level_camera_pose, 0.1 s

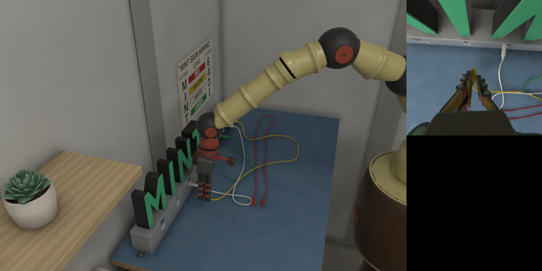R -30 824 957, -9 100 4, 26 -1 97, 10. Base. Camera 909, -2 52 85, 100 4 0
R493706489491600504526499597010 B500500500

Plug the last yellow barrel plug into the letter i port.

R487712485490599504532499595000
